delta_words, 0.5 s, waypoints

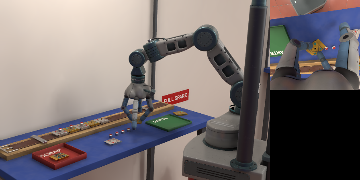R 23 634 1830, 0 100 0, -99 0 12, 25, tips 0 -22 154, 102 0 153, 0 22 155, -105 0 153. Base. Camera 703, 1 27 96, 100 -2 0

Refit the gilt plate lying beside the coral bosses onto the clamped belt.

R left 60 up 10 away 60 cw 21 close 15t500517491i496500502m500472482r505500502 B500500500
